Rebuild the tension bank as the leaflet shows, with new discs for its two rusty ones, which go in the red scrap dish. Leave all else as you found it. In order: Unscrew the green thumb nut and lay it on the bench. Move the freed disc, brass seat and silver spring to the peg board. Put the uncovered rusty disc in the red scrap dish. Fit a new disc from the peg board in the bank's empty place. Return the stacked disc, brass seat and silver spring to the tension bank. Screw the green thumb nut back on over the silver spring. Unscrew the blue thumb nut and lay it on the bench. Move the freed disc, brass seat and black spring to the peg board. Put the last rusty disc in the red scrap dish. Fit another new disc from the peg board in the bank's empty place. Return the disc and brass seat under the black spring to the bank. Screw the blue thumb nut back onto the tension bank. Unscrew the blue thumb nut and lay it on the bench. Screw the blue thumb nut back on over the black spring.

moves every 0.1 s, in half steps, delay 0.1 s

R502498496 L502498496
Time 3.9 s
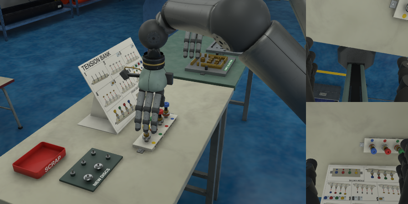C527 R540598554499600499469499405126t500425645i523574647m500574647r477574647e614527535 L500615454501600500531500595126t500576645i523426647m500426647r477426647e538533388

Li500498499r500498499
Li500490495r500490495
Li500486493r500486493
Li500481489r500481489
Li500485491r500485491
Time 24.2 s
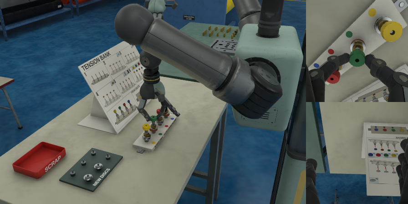C527 R504599623499600499469499405126t500425645i523574647m500574647r477574647e578527604 L499653517503600501409504458021t500521645i523410639m500482647r477410639e488550448

L503498497500382500500
L503500497500382500500e490520498
L503498497500382500500
L503498497500384500500
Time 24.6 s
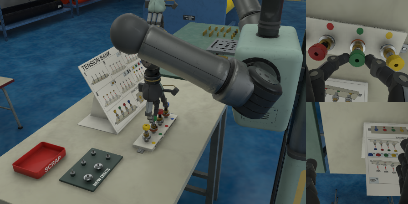C527 R504598623500600499469499405126t500425645i523574647m500574647r477574647e578527604 L499653517501600503487503401021t500520645i523410639m500482647r477410639e486555446

L503498497500396500500t500497499i500498499m500504499r500498499e494516504
L503498497500426500500t500501500i500499500m500501500r500499500
L503498497502484501500m500499500
L501500498500554500500t500501500
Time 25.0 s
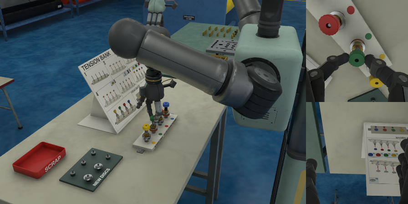C527 R504599623500600499469499405126t500425645i523574647m500574647r477574647e578527604 L499653517499600503549503413023t500521645i523409639m500481648r477409639e485557446

L501500498500598500500t500501500e506488502
L501498498500612500500t500502500m500499500
L502498496500612500500t500505500m500495500e510480502
L501498498500612500500t500506500i500493495m500494499r500493495
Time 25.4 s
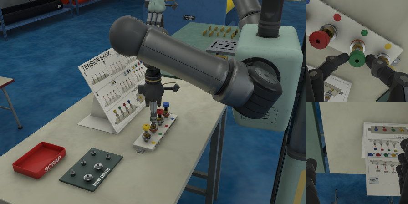C527 R504598623499600499469499405126t500425645i523574647m500574647r477574647e578527604 L499653516501600503480503402026t500523645i523411640m500479648r477411640e486554446

L501498498500614500500t500503500i500495496m500496499r500495496
L501498498500612500500i500490492m500499499r500490492e511480511
L501500498500612500500i500491493r500491493
L501500498500612500500e514478514
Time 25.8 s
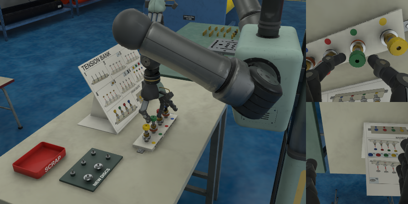C527 R504598623500600500469499405126t500425645i523574647m500574647r477574647e577527604 L499653516503600501418503442034t500527645i523405636m500475647r477405636e488551448

L501498498500612500500
L501498498500612500500i500498498r500498498e517476516
L501498498500612500500
L501498498500612500500
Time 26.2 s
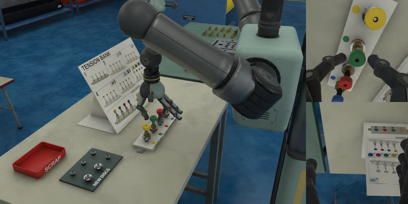C527 R504599623500600499469499405126t500425645i523574647m500574647r477574647e577527604 L499653517503600498406504534034t500527645i523399631m500475646r477399631e493544452

L502498496500610500500e521474517
L503498497500612500500i500497497r500497497
L503500497500614500500
L502500496500612500500e522476516
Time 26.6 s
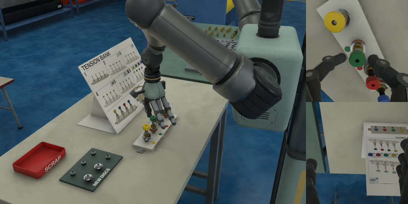C527 R504598623500600499469499405126t500425645i523574647m500574647r477574647e577527604 L499653517501600496464504593034t500527645i523399631m500475646r477399631e497539456

L501498498500612500500
L501498498500612500500
L501498498501612498500e524480510
L502498496501610498500
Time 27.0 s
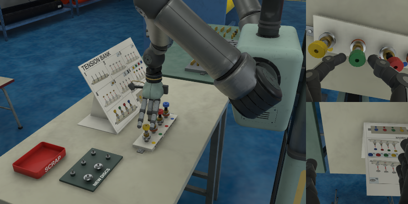C527 R504598623500600499469499405126t500425645i523574647m500574647r477574647e577527604 L499653517498600496538504593034t500527645i523399631m500475646r477399631e501535458

L502498496500612500500
L502498496500614500500
L501498498500614500500t500495499i500498498m500503500r500498498e522480509
L502500496500612500500t500494499m500504500
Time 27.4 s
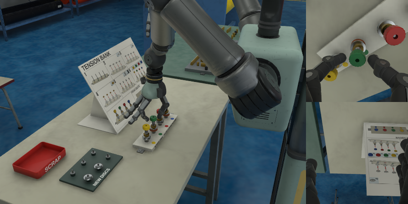C527 R504598623500600499469499405126t500425645i523574647m500574647r477574647e577527604 L499653517497600499594503533034t500527645i523399631m500475646r477399631e506530459

L502498496500586500500m500504500
L501498498500542500500t500495500m500504500
L501498498t500496500m500504500
Lt500501500m500504500
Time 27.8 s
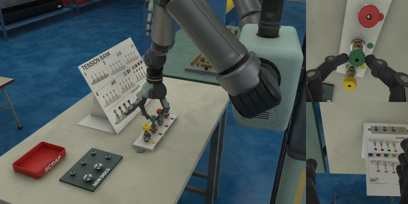C527 R504598623499600499469499405126t500425645i523574647m500574647r477574647e577527604 L499653517497600501596503472023t500521645i523400632m500480646r477400632e510527460

Lt500499500m500501500
Lt500496499i500499499m500506498r500499499
Lt500494498i500502502r500502502
Li500503503m500506498r500503503
Li500504503r500504503
hold
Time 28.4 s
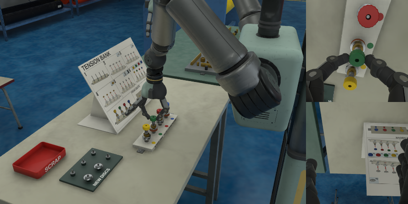C527 R504598623500600499469499405126t500425645i523574647m500574647r477574647e577527604 L499653517497600501596503473021t500520645i523403634m500481646r477403634e510527460

Lr500503502
Li500499499r500504503
L501498498502474501500
L501498498502426501500
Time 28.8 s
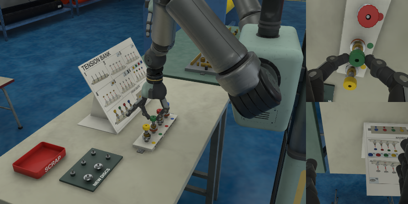C527 R504598623499600499469499405126t500425645i523574647m500574647r477574647e577527604 L499653517497600501597503476021t500520645i523409639m500481646r477407637e509528460

L501498498500394500500e481516499
L501500498500384500500
L501500498500382500500
L501498498502382501500e475522492
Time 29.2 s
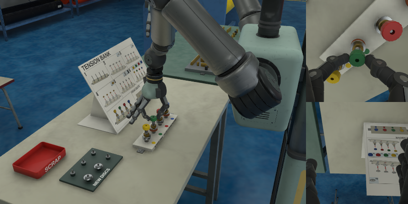C527 R504598623499600499469499405126t500425645i523574647m500574647r477574647e577527604 L499653517497600498591504541021t500520645i523410639m500481646r477409638e506530459

L501498498502382501500
L501498498500382500500
L502498496500382500500e475526492
L502498496500380500500
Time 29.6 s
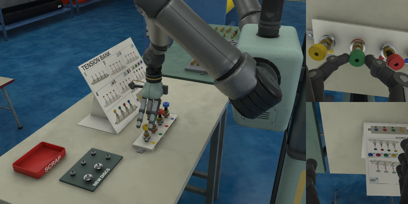C527 R504598623499600499469499405126t500425645i523574647m500574647r477574647e577527604 L499653517500600497513503599021t500520645i523410639m500481646r477409639e499537456

L501498498500382500500
L502500496500380500500e478526486
L502500496499382502500
L502498496499384502500
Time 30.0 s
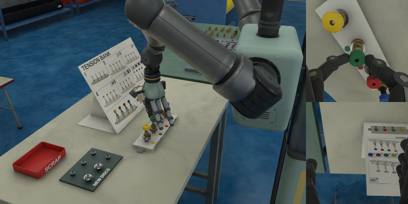C527 R504599623500600499469499405126t500425645i523574647m500574647r477574647e577527604 L499653517503600497430504571021t500520645i523410639m500481646r477409639e494543453

L502498496502384501500e479526483
L502498496502382501500
L502498496500384500500
L502500496500384500500e486524488
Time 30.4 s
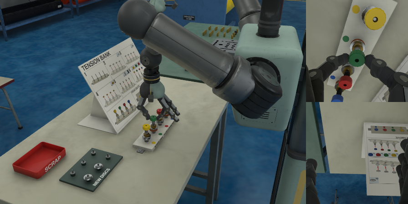C527 R504598623499600499469499405126t500425645i523574647m500574647r477574647e578527604 L499653517503600500400503501021t500520645i523410639m500481646r477409639e490547450

L503498497500382500500
L503498497500380500500
L503498497502382501500e488522493
L503498497502382501500
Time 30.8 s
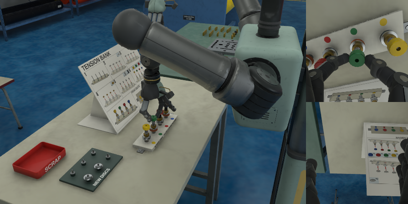C527 R504599623500600499469499405126t500425645i523574647m500574647r477574647e578527604 L499653517502600502436503423021t500520645i523410639m500481646r477409639e487552447

L503498497500380500500e492518499
L503498497500380500500
L503498499502400501500t500498500i500498499m500503499
L503498499502428501500t500501500i500499500m500501500e495510502
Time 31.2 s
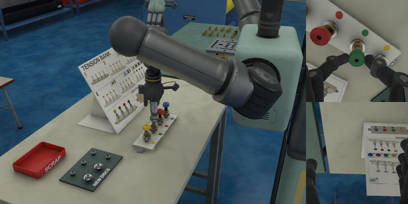C527 R504599623500600499469499405126t500425645i523574647m500574647r477574647e577527604 L499653516499600503530503405021t500520644i523410639m500481646r477409639e485557446

L502498496500484500500m500499500
L501500498500552500500t500501500
L501500498500598500500t500501500m500499500e507486499
L501498498500612500500t500502500
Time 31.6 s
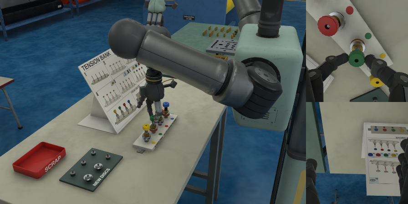C527 R504598623499600499469499405126t500425645i523574647m500574647r477574647e578527604 L499653517499600503522503403024t500521645i523410640m500480646r477409639e485556446

L502498496500612500500t500504500m500497500
L501498498500614500500t500504500m500497500e508482506
L501498498500614500500i500496497r500497498
L501498498500612500500t500501500i500494495r500493495e512478512
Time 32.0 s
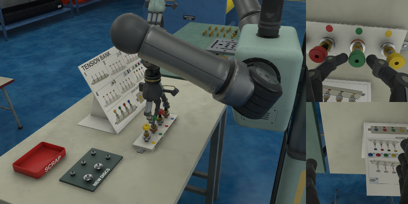C527 R504598623500600500469499405126t500425645i523574647m500574647r477574647e577527604 L499653517502600503441503420030t500525645i523410640m500477647r477409638e487552447

L501498498500612500500i500492494m500499500r500493494
L501498498500612500500i500493495
L501500498500610500500r500496497e516478518
L501500498500614500500i500496496r500492493
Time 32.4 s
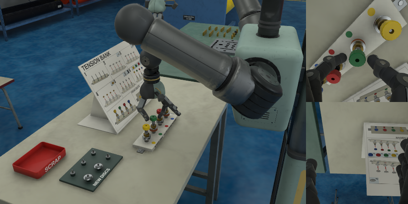C527 R504599623500600499469499405126t500425645i523574647m500574647r477574647e577527604 L499653517504600500400504491032t500526645i523404635m500476647r477405635e491547450

L502498496500614500500i500496496
L502498496500612500500i500494495r500496496e520476519
L503498499500612500500r500497497
L503498499500612500500r500497497
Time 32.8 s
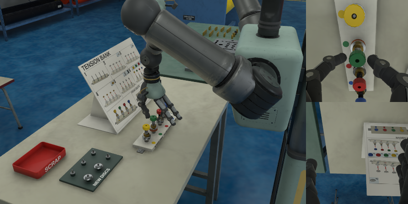C527 R504599623500600499469499405126t500425645i523574647m500574647r477574647e577527604 L499653517503600497429504570032t500526645i523398630m500476647r477400632e495541454

L502498496500612500500e521476517
L502498496500612500500
L503498499502612501500
L501500498500610500500e523478512
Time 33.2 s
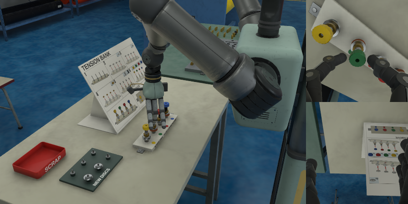C527 R504598623500600499469499405126t500425645i523574647m500574647r477574647e577527604 L499653517500600496506504600032t500526645i523397629m500476647r477400632e500536457

L501498498500612500500r500496496
L502498496500614500500
L502498496500612500500e522478509
L502498496500612500500
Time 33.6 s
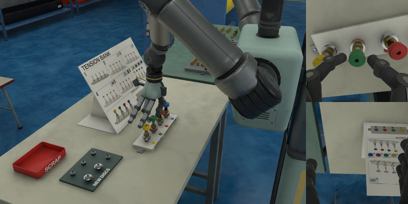C527 R504599623500600499469499405126t500425645i523574647m500574647r477574647e577527604 L499653517497600497572504569032t500526645i523397629m500476647r477400632e504532458

L502498496500612500500t500497500m500504500r500497497
L502500496500612500500t500495500m500505500e521486507
L501498498500586500500t500495500m500505500
L501498498500540500500t500495500m500505500r500497497
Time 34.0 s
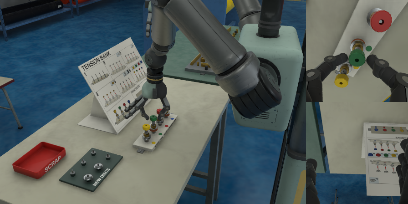C527 R504599623500600499469499405126t500425645i523574647m500574647r477574647e577527604 L499653516496600501598504482026t500523645i523397629m500479647r477400632e510527460

Lt500495500m500505500
Lt500498499m500503499
Lt500496498i500503502m500507497r500499499
L501500498500472500500i500505504r500501501
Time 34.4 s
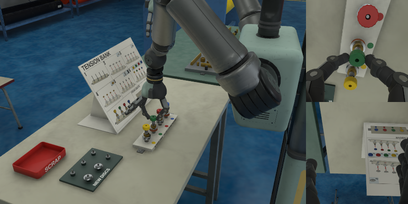C527 R504598623499600499469499405126t500425645i523574647m500574647r477574647e577527604 L499653517496600501596504472022t500521645i523397629m500481647r477401632e510527460

L501498498500426500500t500495499i500506505m500508498r500503502
L502498496500394500500t500495499i500506505m500507498r500503502e478516495
L502498496502388501500i500506505
L503498499502386501500i500506504r500505504
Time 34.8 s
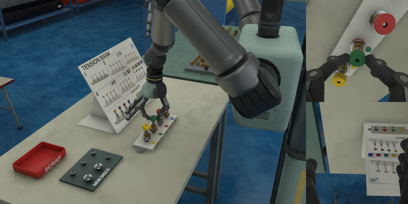C527 R504598623499600499469499405126t500425645i523574647m500574647r477574647e577527604 L499653516497600499595503530021t500521645i523405635m500482647r477405635e506530459

L503498499500382500500i500503502r500506504e476522496
L501498498500382500500i500502501r500504503
L501498498500386500500i500503502r500501500
L501498498502386501500r500501500e478524491
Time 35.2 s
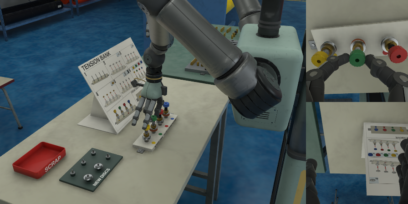C527 R504598623499600499469499405126t500425645i523574647m500574647r477574647e577527604 L499653517499600497537504593021t500521645i523409638m500482647r477410639e500536457

L501498498502384501500
L501498498500384500500r500503502
L501500498500384500500e477526488
L502498496500384500500
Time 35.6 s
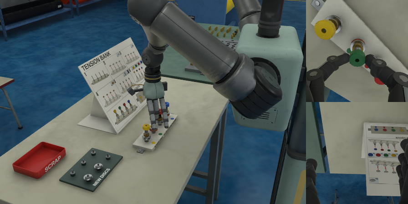C527 R504598623499600499469499405126t500425645i523574647m500574647r477574647e577527604 L499652517502600497452503588021t500521645i523412640m500482647r477412640e495541454

L502498496500384500500
L502500496500384500500e480526485
L502498496500384500500
L502498496500384500500
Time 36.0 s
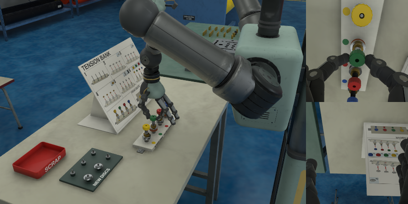C527 R504599623500600499469499405126t500425645i523574647m500574647r477574647e578527604 L499652517503600499404504529021t500521645i523412640m500482647r477413641e492545451

L502498496500384500500e486524488
L502498496500384500500
L503498497500384500500
L503500497500386500500e489520495
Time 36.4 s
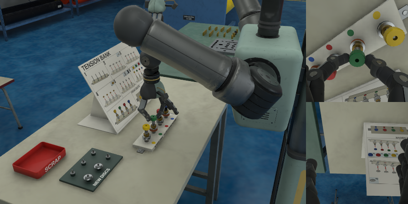C527 R504599623499600499469499405126t500425645i523574647m500574647r477574647e577527604 L499652516503600502424504435021t500521645i523412640m500482647r477413641e487552447

L503500497500384500500
L501498498500410500500
L501498498500456500500
hold
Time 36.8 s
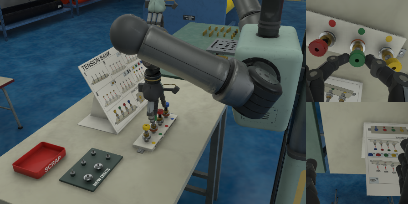C527 R504598623499600499469499405126t500425645i523574647m500574647r477574647e578527604 L499652517501600503482503402021t500521645i523412640m500482647r477413641e486555446

L503498497
hold
L501490498
L501474498
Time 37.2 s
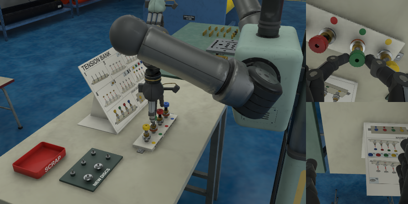C527 R504599623500600499469499405126t500425645i523574647m500574647r477574647e578527604 L499652517501600503487503401021t500521645i523412640m500482647r477413641e486555446

L509464495502506501500
L520468493500518500500
L537478489500536500500e512478498
L554488485500554500500e511478500
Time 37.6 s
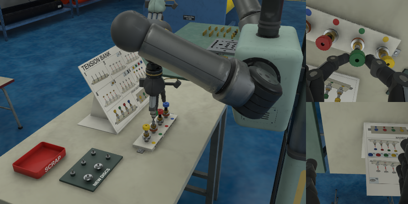C527 R504598623500600499469499405126t500425645i523574647m500574647r477574647e578527604 L501646516501600503481503402021t500521645i523412640m500482647r477413641e487552445

L564496481500566500500e509484504
L569500481500570500500e508488508
L556514484500556500500e504498512
L532536490500530500500
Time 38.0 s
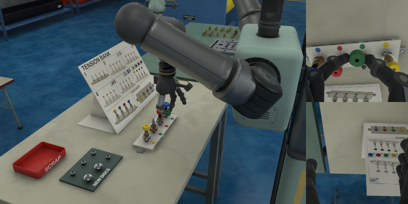C527 R504598623499600499469499405126t500425645i523574647m500574647r477574647e577527604 L515645513502600503434503425021t500521645i523412640m500482647r477413641e490547446

L514556493499512497500
L505564498
L501566498500500500500
L502564496
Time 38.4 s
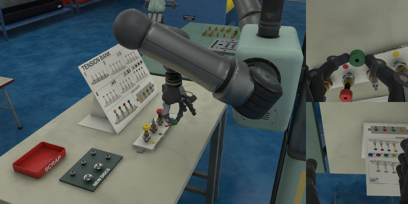C527 R504599623500600499469499405126t500425645i523574647m500574647r477574647e577527604 L518658512503600502428504431021t500521645i523412640m500482647r477413641e486556451

L503554497
L503540497502496501500e493524512
L501524498t500497499m500503499
L501508498500502500500t500499500m500501500
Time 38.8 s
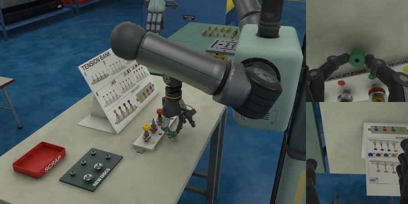C527 R504598623499600499469499405126t500425645i523574647m500574647r477574647e577527604 L518669512503600502429503430021t500521645i523412640m500482647r477413641e485562455

L502500496500504500500t500501500m500499500
hold
Lt500502500m500499500
hold
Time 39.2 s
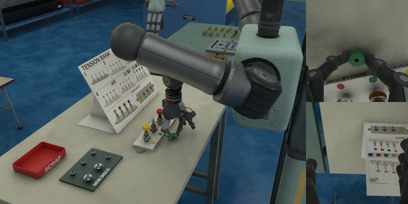C527 R504598623499600499469499405126t500425645i523574647m500574647r477574647e577527604 L518670512503600502428503431024t500522645i523412640m500480647r477413641e484562455

Lt500505500i500499499m500496500r500499499
Lt500504500i500493495r500492495
Li500489492r500488492
L501496498i500489492r500489491
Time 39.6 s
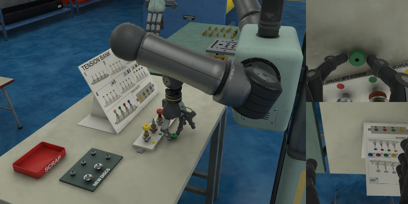C527 R504598623500600499469499405126t500425645i523574647m500574647r477574647e577527604 L518670512503600502428503431031t500526645i523408637m500477647r477408638e485562455

L501476498i500493494r500493494
L501450498i500496496r500496496
L496426498i500498498r500493494
L491416501500502500500i500498498
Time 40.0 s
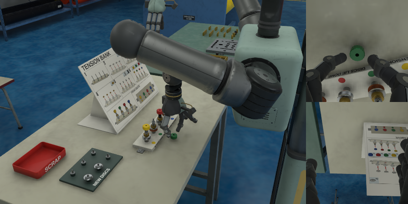C527 R504599623500600499469499405126t500425645i523574647m500574647r477574647e577527604 L518662512503600502428503431033t500526645i523401633m500476647r477402634e486556451

L477424503500522500500t500502500m500498500r500496496e519452471
L463448506500548500500e517462481
L448466511500568500500e513474490
L439476511498582499500i500497498e513480501
